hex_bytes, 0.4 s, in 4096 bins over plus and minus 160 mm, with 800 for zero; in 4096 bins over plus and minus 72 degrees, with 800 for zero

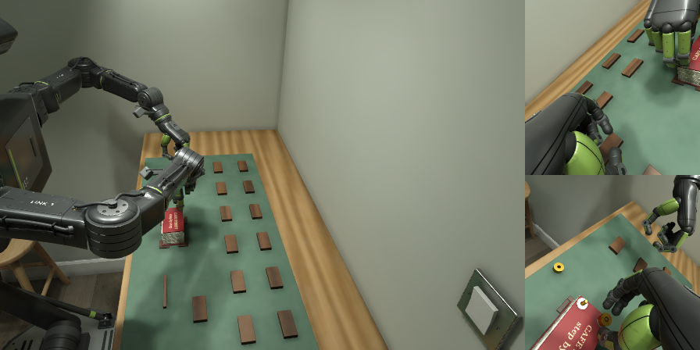R -207 683 903, 0 100 0, -34 0 94, 22, tips 15 28 124, 24 66 125, 6 65 125, -10 40 66, -22 39 59. L -255 663 1104, -6 98 -20, -96 0 28, 9, tips 18 -30 107, 18 -64 108, 7 -43 74, -10 -40 66, -21 -39 59. Base. Camera 1587, 3 53 84, 100 -6 0

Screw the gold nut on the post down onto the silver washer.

7FC7FF7FF80E8002E9C4D8008008008008008008008008008008008008008008007FB800801800800800E8A800800800800800800800800800800800800800800800800800800
